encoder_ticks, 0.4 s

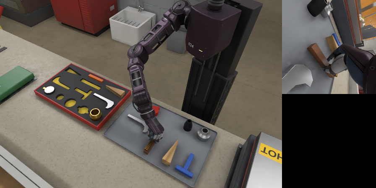R joints 62 7 -80 70 81 -46 -64, 515 154 28, 37 14 -92, -33 94 1, 10, tips 13 23 105, 13 54 105, 6 37 56, -8 34 50, -18 34 46. Torso joints 742. Base. Camera 861 504 849, -42 -54 -73, -78 62 0
2751,2129,1134,2841,2974,1526,1316,10,13,23,105,13,54,105,6,37,56,-8,34,50,-18,34,46,742,0,0,2048

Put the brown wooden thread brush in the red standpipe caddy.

2768,2143,1133,2871,2974,1516,1343,0,13,31,103,14,47,103,6,37,56,-8,34,50,-18,34,45,742,0,0,2048
